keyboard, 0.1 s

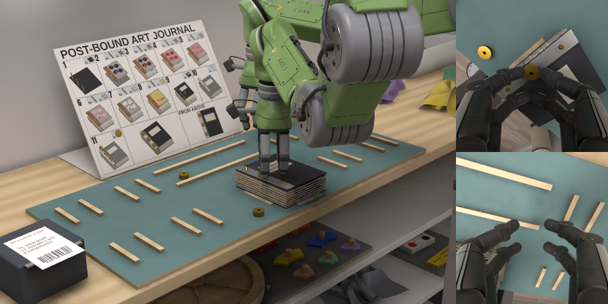R 60 541 1485, 0 100 0, 53 0 85, 32, tips 18 -24 147, 18 24 146, -18 24 146, -18 -24 147. L 79 556 1261, 0 100 0, -2 0 100, 18, tips 18 16 147, 18 -18 147, -18 -8 143, -18 6 143. Base. Camera 626, -1 38 92, 100 2 0

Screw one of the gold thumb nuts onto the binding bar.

R> x1 L> a1 r2 w3 q12 z2 thumb 0 1 0 index 0 -1 0
